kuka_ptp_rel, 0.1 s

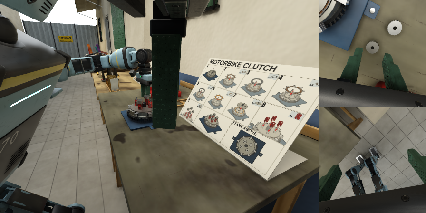R joints 159 65 -90 111 -61 115 -107, 398 -338 253, 0 0 -100, -35 -94 0, 110. L joints 120 68 -79 105 92 -99 -119, 486 394 58, -1 0 -100, -42 91 0, 34. Torso joints 335. Base. Camera 389 -398 307, 21 91 -36, 98 -22 1

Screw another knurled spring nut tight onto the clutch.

L: PTP_REL {A1 -1.46, A2 0.11, A3 -0.36, A4 0.12, A5 -0.94, A6 1.53, A7 -0.12}
